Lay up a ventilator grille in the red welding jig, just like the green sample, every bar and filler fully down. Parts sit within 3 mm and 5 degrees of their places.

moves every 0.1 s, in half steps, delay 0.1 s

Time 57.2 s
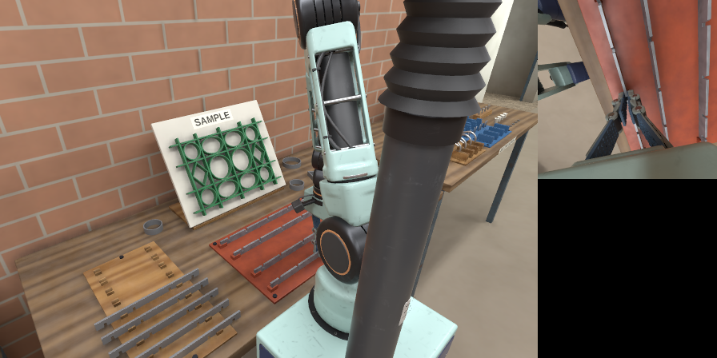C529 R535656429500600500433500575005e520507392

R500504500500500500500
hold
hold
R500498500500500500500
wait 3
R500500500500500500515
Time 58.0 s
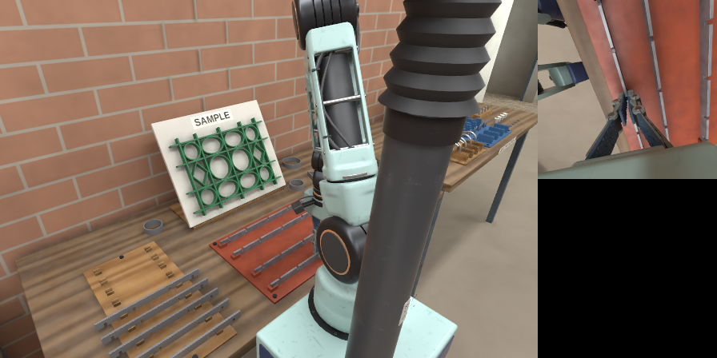C529 R535656429500600501434500575005e520507392

hold
R500500500
hold
R500490500
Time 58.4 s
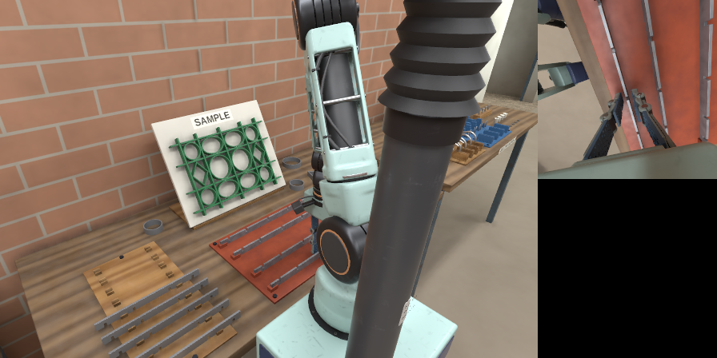C529 R535656429500600501434500575021e520507392

R499466499
R481446493499492501500
R447446483499470501500
R415460473499446499506
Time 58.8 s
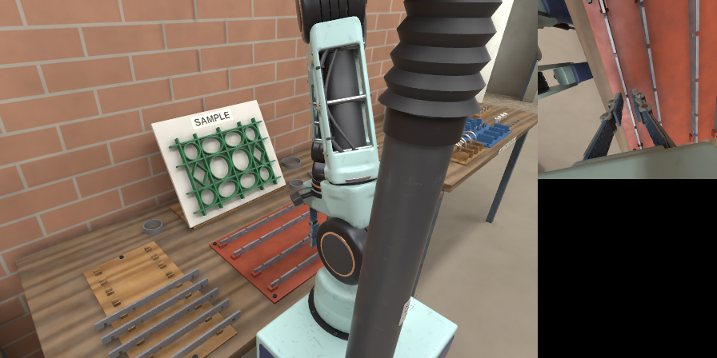C529 R532648428500600500430499571021e520504384

R399482466499428499500
R398496465500418500500
R406500465500414500500
R412500465499414501500
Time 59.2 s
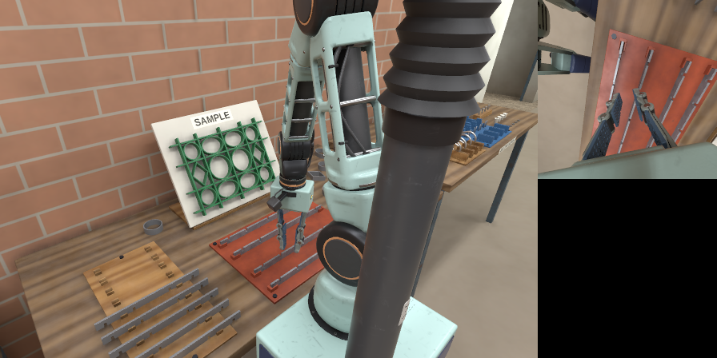C529 R508644420501600500401501515027e519501372

R419500463499414501500
R424502460499412501500
R430500455500414503500
R434500450500416503500
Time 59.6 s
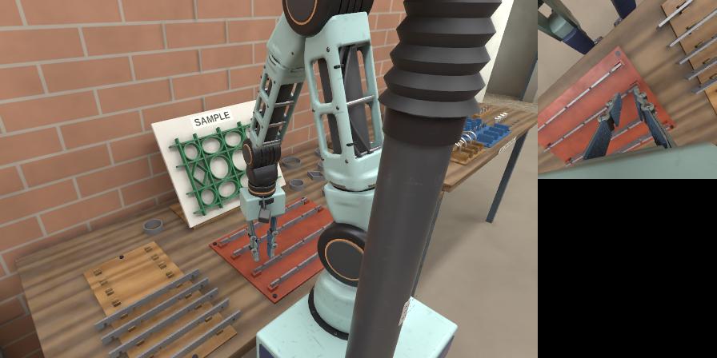C529 R492644411501600500412501452027e517501370

R440500444499414501500
R444500440497412500500
R448498436499414501500
R454498430499416501500
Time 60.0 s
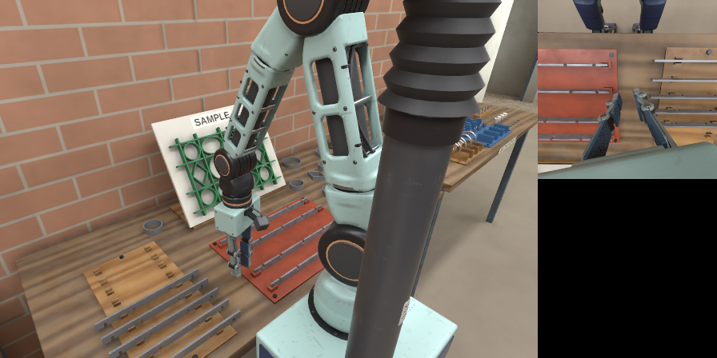C529 R479644398500600500460500408027e516500367

R458498423499414501500
R459500419499414501500
R459500413499414501500
R460500406500418500500
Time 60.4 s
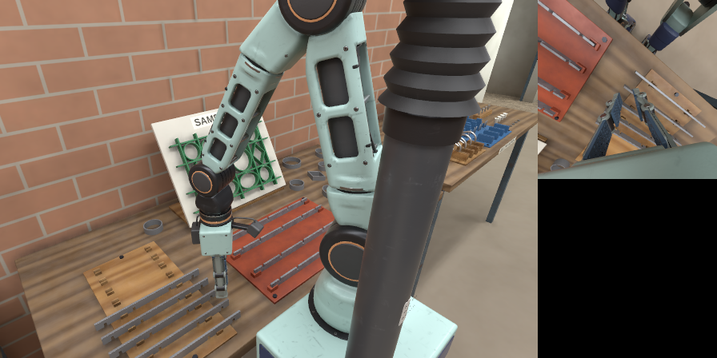C529 R470644380500600500524500403027e515500363

R460502406500426500500
R463508414499440501500
R473518435497462500500
R484522459497482500500
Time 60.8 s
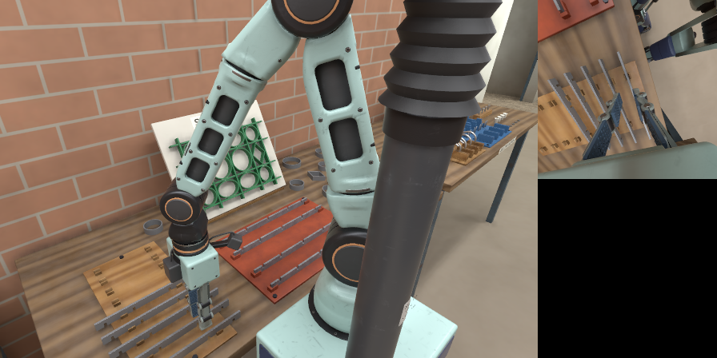C529 R463646363500600501564500423027e509501360

R491512483499494501500
R497502497
R501500501499500501500
hold
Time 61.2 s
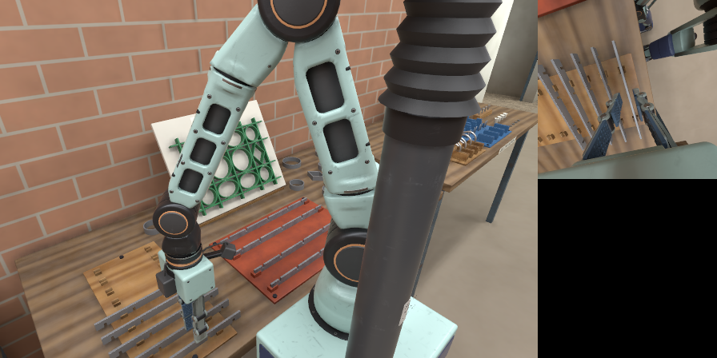C529 R462647360500600500567500426027e507502360

hold
R503520503
R504540504
R503544503
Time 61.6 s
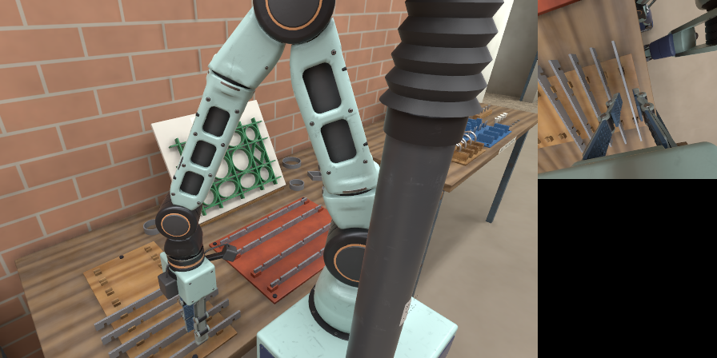C529 R462650361500600500567500425027e506502361

R501534501
R503520500
R500506500500500500473
R500500500
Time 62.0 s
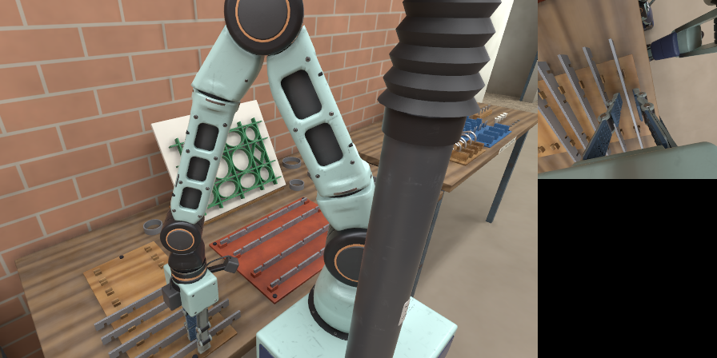C529 R463657361500600500567500425026e498506362

hold
hold
hold
hold
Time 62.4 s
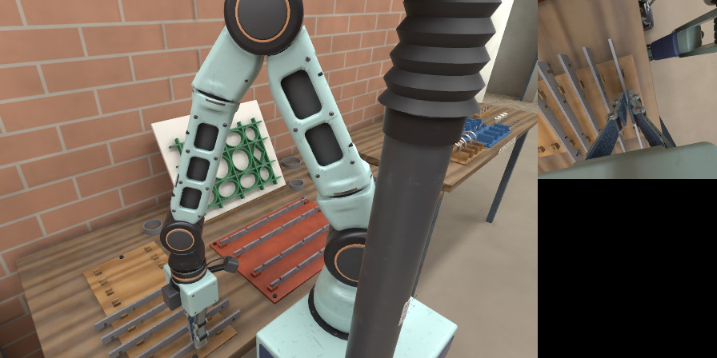C529 R463657361500600500567500425004e498506363

R500494500
R501470504
R506446514500502500500
R522446549500510500500
